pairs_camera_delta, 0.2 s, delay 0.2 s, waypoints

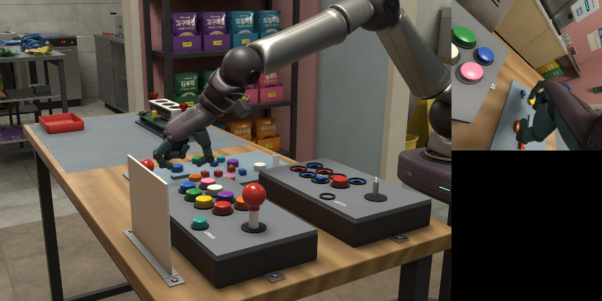R -84 37 1046, -5 86 50, -96 9 -25, 29, tips 16 16 107, 16 77 108, 7 44 74, -9 40 65, -21 39 59. Camera 363, -1 -96 -28

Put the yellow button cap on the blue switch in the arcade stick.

position x=-64 y=+12 z=+35 rotation rx=+4.9 ry=+1.2 rz=+2.0 grip=+1 thumb thumb_x=+0 thumb_y=-1 thumb_z=+0 index index_x=+0 index_y=+0 index_z=+0 middle middle_x=+0 middle_y=+0 middle_z=-1 ring ring_x=+0 ring_y=+0 ring_z=-1 little little_x=+1 little_y=+0 little_z=-1
